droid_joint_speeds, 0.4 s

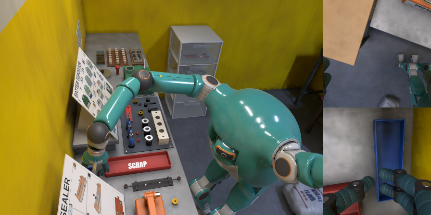R joints 128 45 -100 64 104 -76 62, 668 -136 70, 16 -7 -99, 94 -30 17, 6, tips 0 -13 143, 12 10 145, -12 10 145. L joints 40 132 1 87 -51 104 -81, 394 464 302, 0 0 -100, 0 -100 0, 126, tips 0 75 145, 12 -74 147, -12 -74 147. Torso joints 379. Base. Camera 738 437 862, -41 -66 -63, -88 48 7

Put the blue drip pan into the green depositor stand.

[0.01, 0.00, -0.01, 0.00, 0.01, 0.02, 0.01, 0.88, 0.000, 0.000, 0.000, 0.000, 0.000, 0.000, 0.000, 0.000, 0.000, 0.00, 0.01, 0.00, -0.01, 0.00, 0.01, 0.00, 0.00, 0.000, 0.000, 0.000, 0.000, 0.000, 0.000, 0.000, 0.000, 0.000, -0.004, 0.000, 0.000, 0.000]
